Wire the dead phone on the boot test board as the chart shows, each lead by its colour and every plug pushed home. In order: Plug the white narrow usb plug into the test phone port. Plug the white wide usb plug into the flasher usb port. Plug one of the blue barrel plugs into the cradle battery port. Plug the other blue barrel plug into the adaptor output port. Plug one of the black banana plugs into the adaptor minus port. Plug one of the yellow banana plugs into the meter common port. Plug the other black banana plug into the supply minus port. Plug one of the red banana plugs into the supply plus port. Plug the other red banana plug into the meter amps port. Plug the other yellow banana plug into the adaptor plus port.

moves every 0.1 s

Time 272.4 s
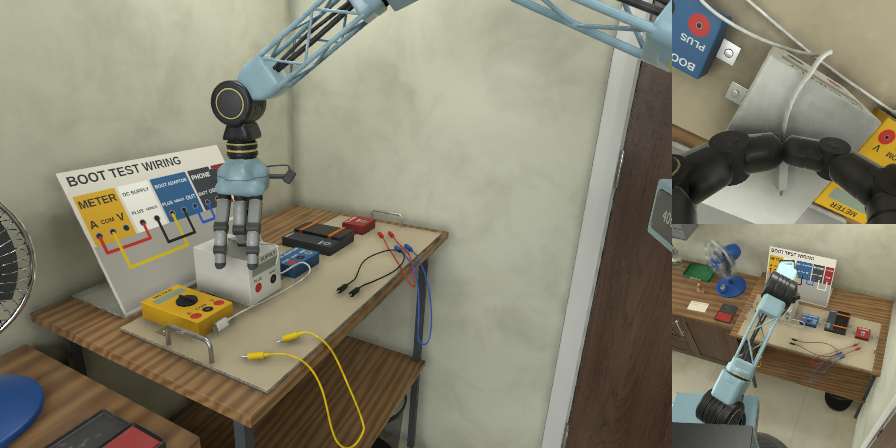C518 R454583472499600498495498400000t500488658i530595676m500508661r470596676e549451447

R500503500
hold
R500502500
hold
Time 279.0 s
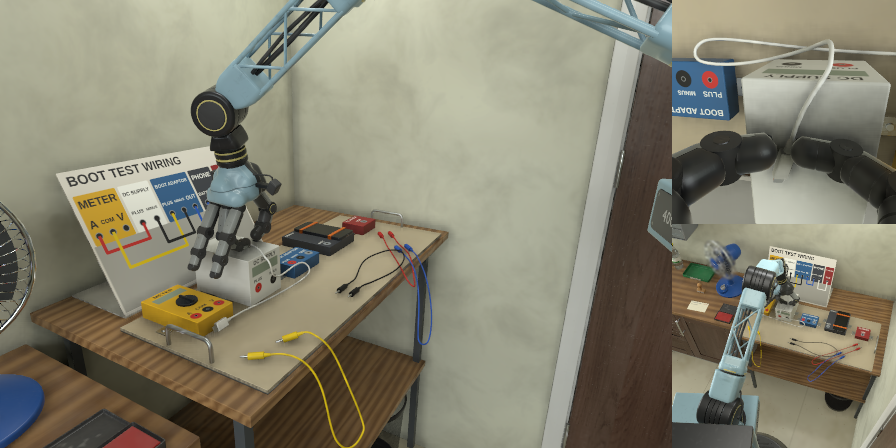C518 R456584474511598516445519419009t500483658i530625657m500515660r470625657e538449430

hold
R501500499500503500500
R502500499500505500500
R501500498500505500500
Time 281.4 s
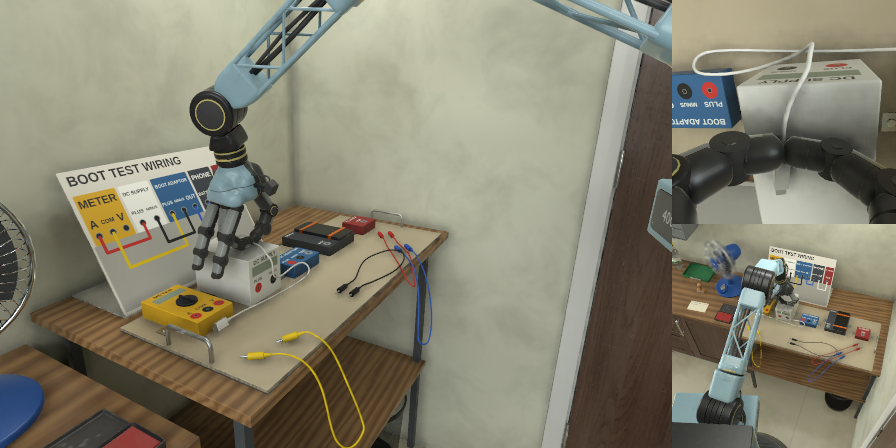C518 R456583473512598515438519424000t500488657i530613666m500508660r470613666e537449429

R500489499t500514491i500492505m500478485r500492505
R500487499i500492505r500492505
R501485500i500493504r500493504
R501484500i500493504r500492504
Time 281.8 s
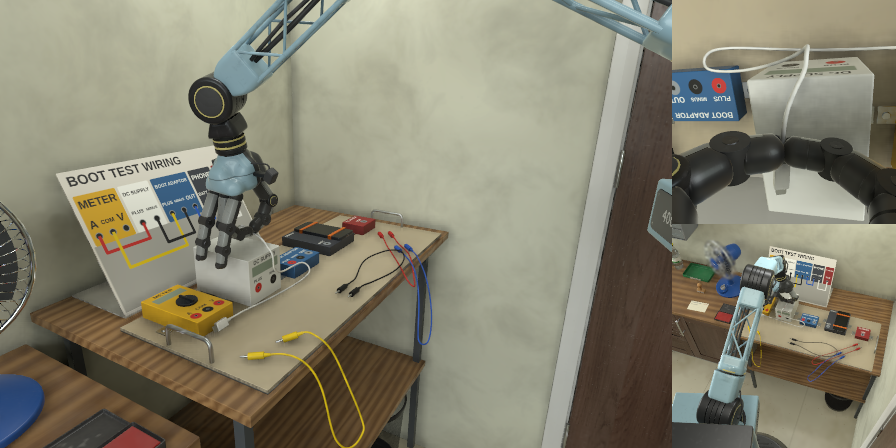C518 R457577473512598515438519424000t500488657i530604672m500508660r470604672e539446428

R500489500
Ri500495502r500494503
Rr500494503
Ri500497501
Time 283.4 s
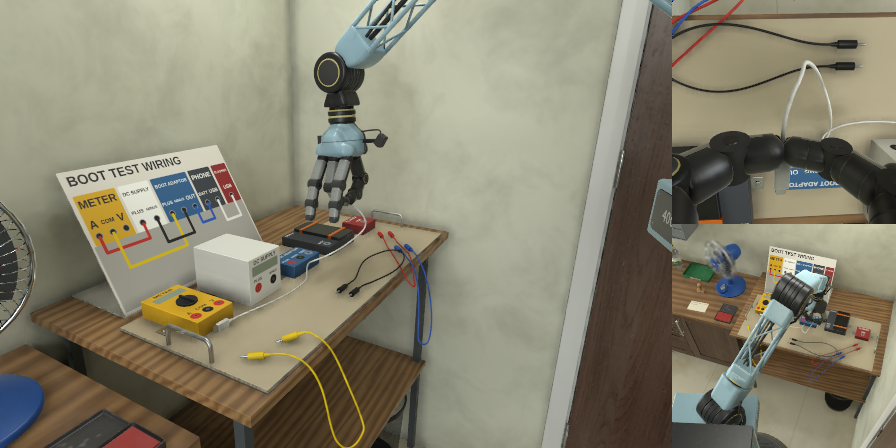C518 R507570500505599489444494418000t500489657i530594677m500508660r470595677e577429453

R533519549493498501500
R526532543494498501500
R521541537495499501500
R515544531496499501500
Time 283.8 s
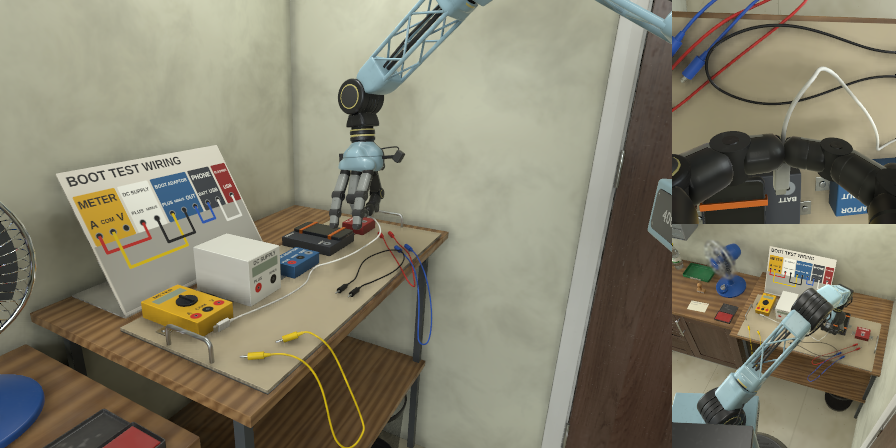C518 R518584518504598480446485417000t500488657i530594677m500508660r470595677e584444469

R510541526497499501500
R504535522498499500500
R499530519499499500500
R495524514
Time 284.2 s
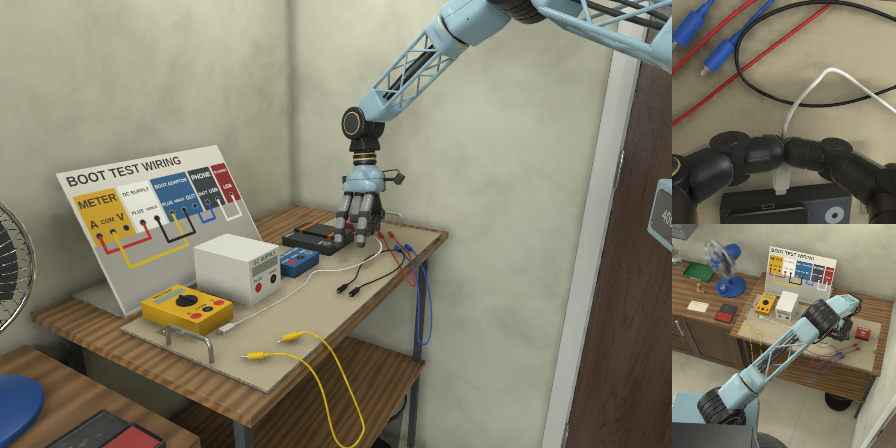C518 R520599528504597476447482417000t500488657i530594677m500508660r470595677e583461479

R494517510
R495508505
hold
R500500500
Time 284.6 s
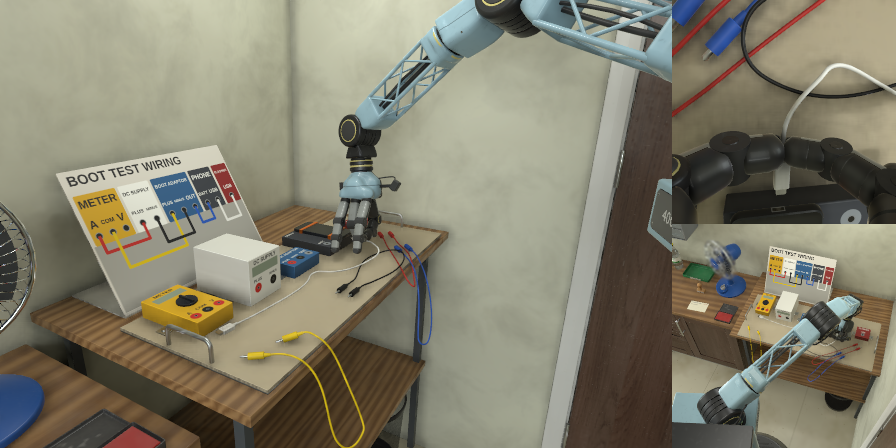C518 R518603530504597476447482417000t500488657i530594677m500508660r470595677e582467480

hold
R500500500500500501500
R500498502500500502500
R500497503500500503500
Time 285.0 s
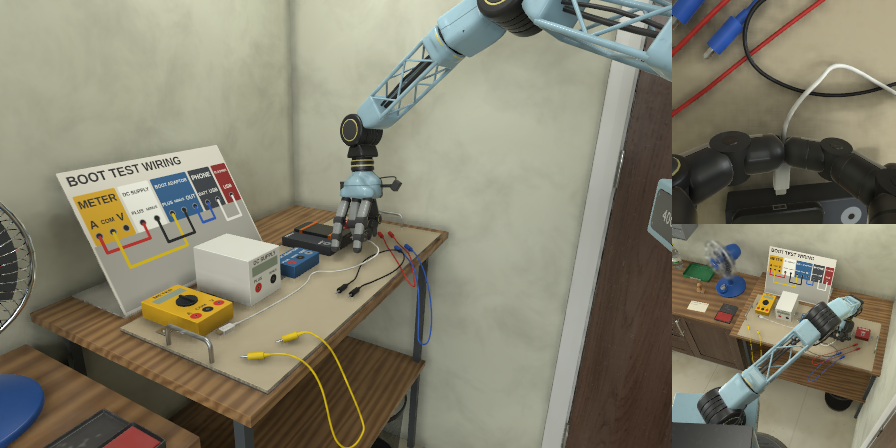C518 R518602530502597477448481417000t500488657i530594677m500508660r470595677e582466480

R498498503
R496499502
hold
hold
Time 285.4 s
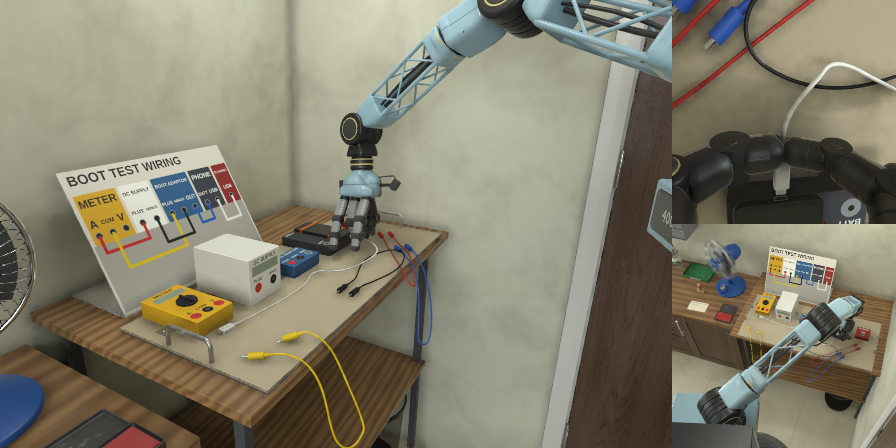C518 R517602531501597476448480417000t500488657i530594677m500508660r470595677e583467481

hold
hold
R499500501501499500500
R498499502501498499500
R497499502
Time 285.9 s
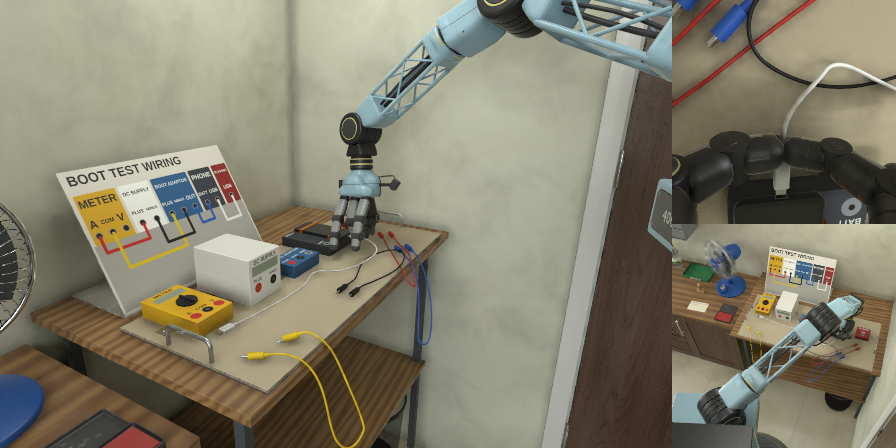C518 R517602531501597477449481416000t500488657i530594677m500508660r470595677e582467481

R497500502
hold
R498499501
hold
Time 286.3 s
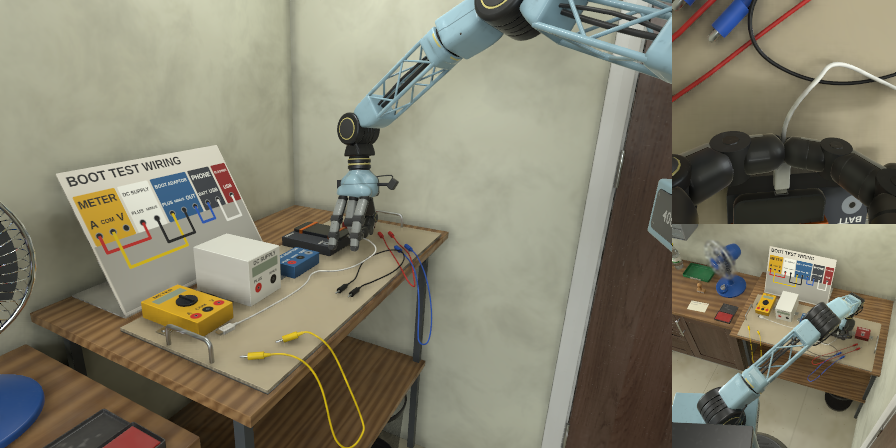C518 R516602532502597477449482416000t500489658i530594677m500508660r470595677e581468480

R497499502
hold
hold
R500500500
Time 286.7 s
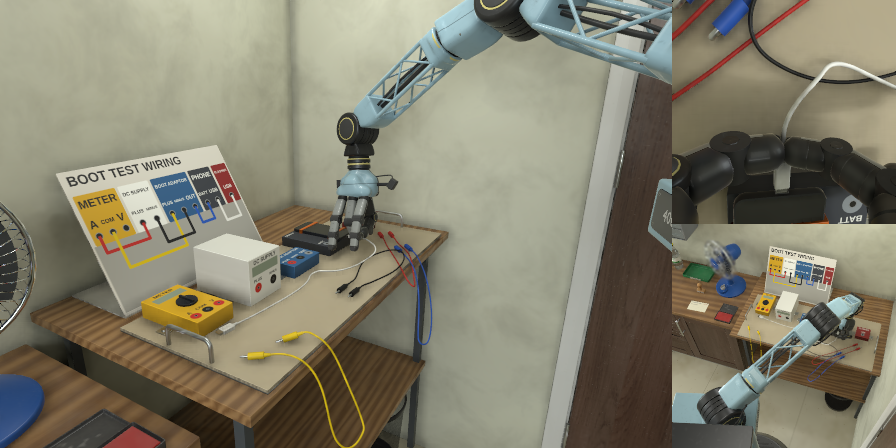C518 R516602532502597477449482416000t500489658i530594677m500509660r470595677e581468481

hold
hold
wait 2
R499499500
hold
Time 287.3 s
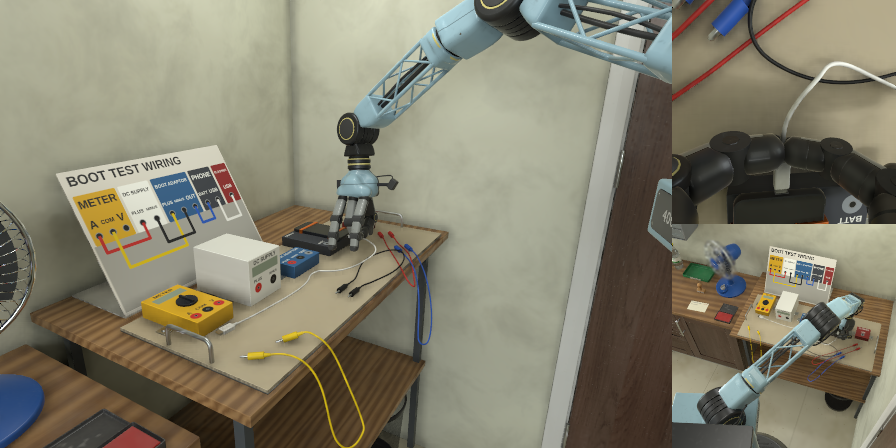C518 R516602532502597477449482416000t500489658i530594677m500509660r470595677e581468480

R497499501
hold
R495499502
R495499503
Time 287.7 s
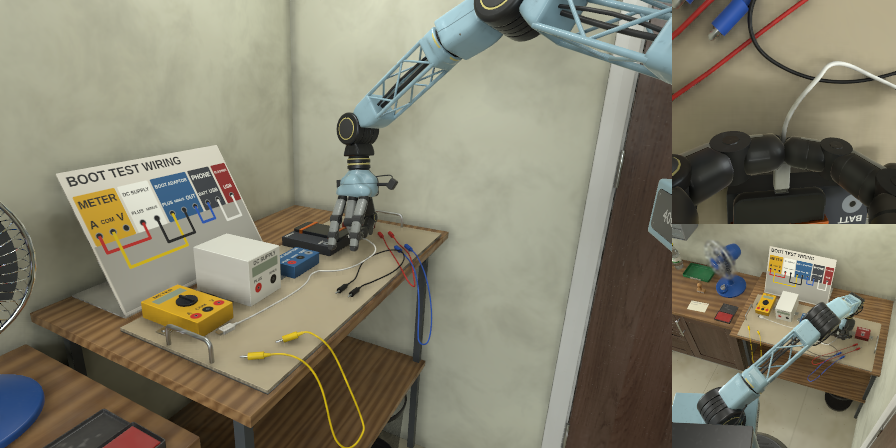C518 R516602532502597477449482416000t500489658i530594677m500509660r470595677e581468480

R494499503
R493499503
R493499503
R494499503
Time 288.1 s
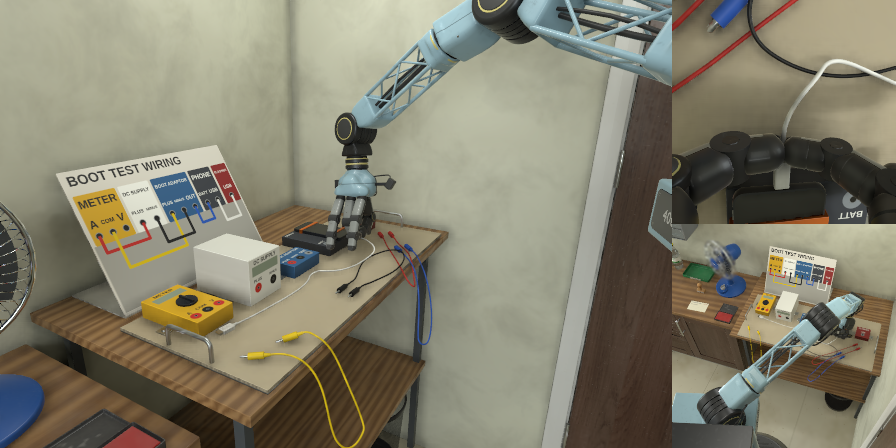C518 R514602533502597477449481416000t500489658i530594677m500509660r470595677e580469481

R493499503
R493499504
hold
hold
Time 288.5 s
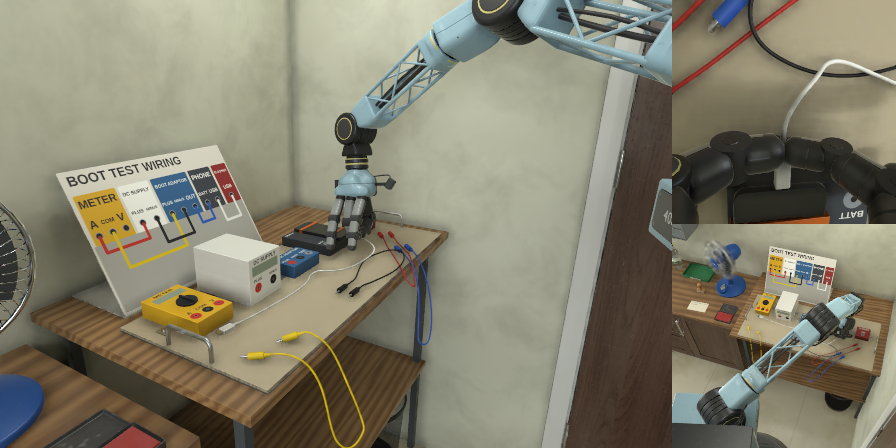C518 R514602533502597477449481416000t500489658i530594677m500509660r470595677e580470481

R496499502t500514491m500477484
R499499500t500509494i500508496m500484489r500508496
Rt500498498i500520488m500499496r500517491
R499499500t500491500i500521487m500509499r500528482
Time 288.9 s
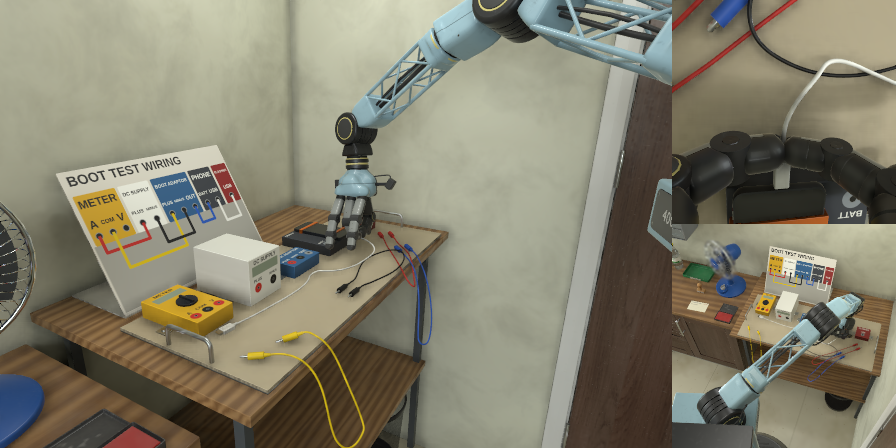C518 R514602533502597477449482416000t500488658i530602673m500509660r470602673e581469480

Rt500490500i500516490m500511500
R499497500500501500500t500490502i500513491m500511502r500512491
R500488497500506500500t500495500i500510492m500505501r500505495
R501477493500511500500t500498500
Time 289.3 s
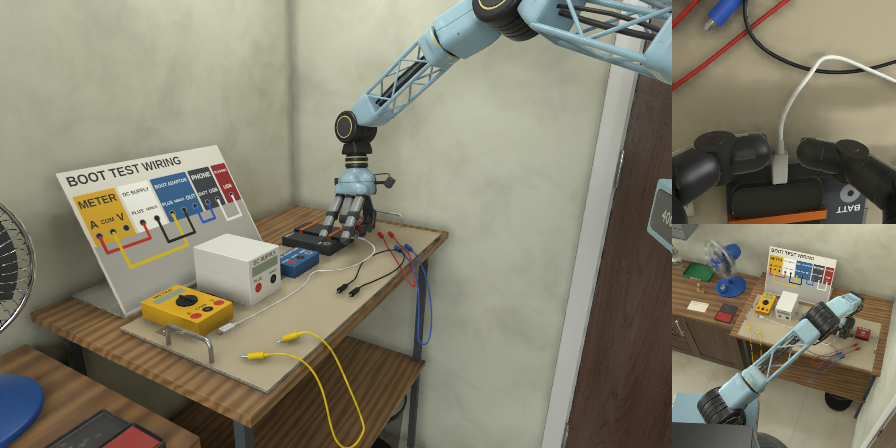C518 R514600532501597477446482418018t500478658i530622660m500519660r470622659e581467480

R502477486501518500500
R503485478502523500500
R502490473501526500500t500501500
R502491471501528500500
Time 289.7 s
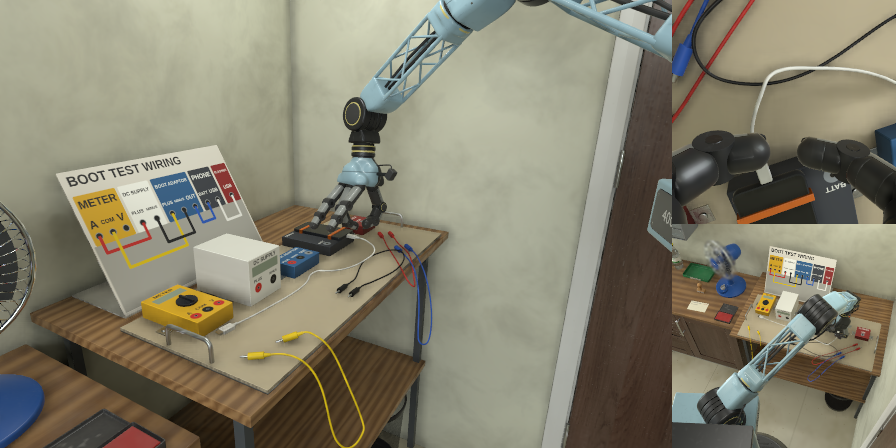C518 R514592524494598480422483439018t500478658i530625657m500519660r470624657e583452474

R503492471501529500500
R502493470501529500500
R501494471501528499500
R499494472501528499500
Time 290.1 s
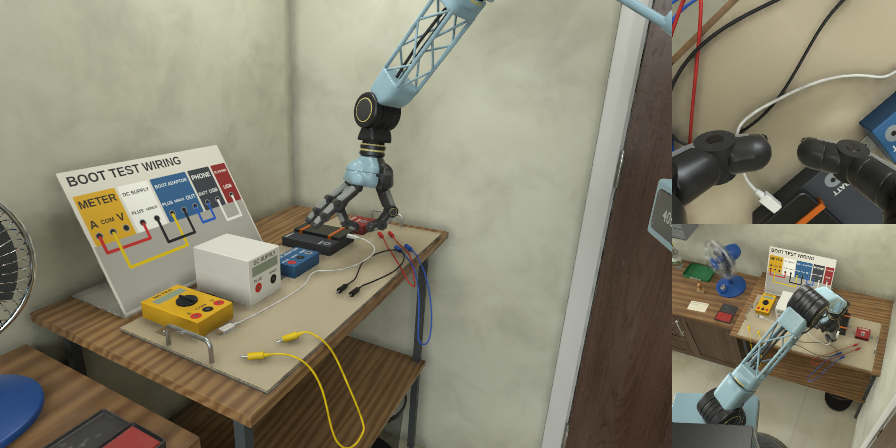C518 R515590511487598486403485479017t500479657i530625657m500519660r470624657e582438465

R496496473501528499500
R494497475501528499500
R492499476501528499500
R491499476501528499500
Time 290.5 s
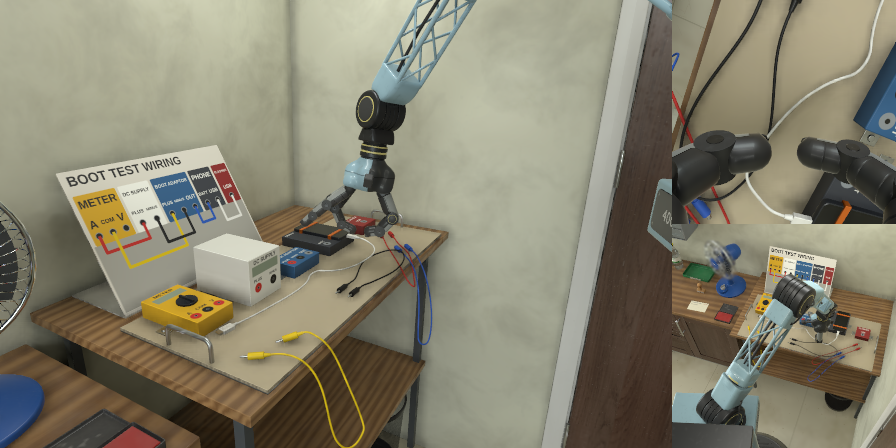C518 R513588500484599493403486522017t500479657i530625657m500519660r470624657e576430454

R490499476501528499500
R489499477501528498500
R489500477501528498500
R489499477500528499500
